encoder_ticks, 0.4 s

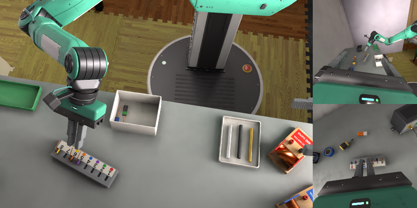R joints 29 55 -16 126 -141 98 55, 587 -396 130, 60 -17 -78, -35 -93 -6, 11. L joints 44 13 -6 106 101 -86 126, 582 80 322, -3 -100 -7, -93 5 -36, 110. Torso joints 548. Camera 839 -181 903, -43 -3 -90, -8 100 0
2380,2671,1867,3484,440,3158,2677,11,2554,2200,1985,3250,3194,1074,3487,110,548

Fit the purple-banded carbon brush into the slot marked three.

2456,2677,1737,3440,443,3180,2726,11,2555,2200,1986,3251,3195,1074,3489,110,547
